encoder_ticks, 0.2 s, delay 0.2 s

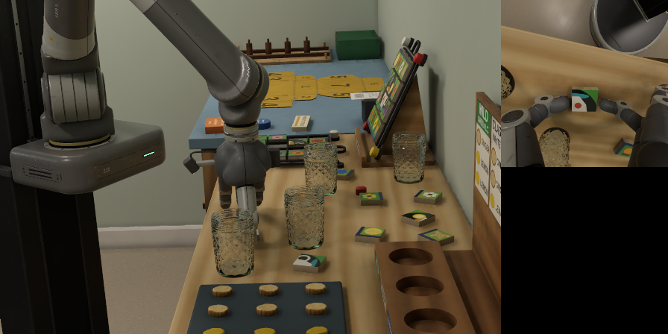R joints 41 28 42 118 -38 52 -129, 514 -34 11, -3 3 -100, -66 75 5, 48, tips 0 -37 158, 30 122 160, 0 35 160, -30 123 159. Torso joints 687. Base. Camera 1367 -1140 563, -58 76 -30, 81 59 -6
2512,2371,2522,3392,1619,2638,577,48,0,-37,158,30,122,160,0,35,160,-30,123,159,687,0,0,2048

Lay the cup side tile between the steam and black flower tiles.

2512,2371,2522,3392,1619,2637,577,39,0,-32,158,30,125,157,0,30,160,-30,125,156,687,0,0,2048
